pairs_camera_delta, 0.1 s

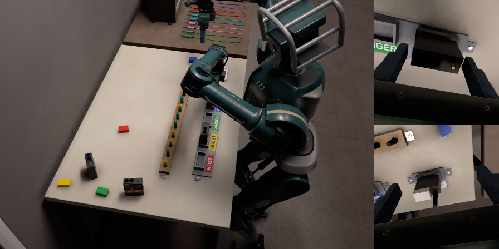R 80 -427 1635, -1 67 75, 18 -73 66, 110. L 111 -145 1534, -4 66 75, 17 -74 65, 80. Base. Camera 1995, 1 -66 -75

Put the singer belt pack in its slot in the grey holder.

R: position x=+0 y=+0 z=+0 | L: position x=-17 y=-21 z=-45 rotation rx=+0.1 ry=-4.5 rz=-6.8 grip=+5
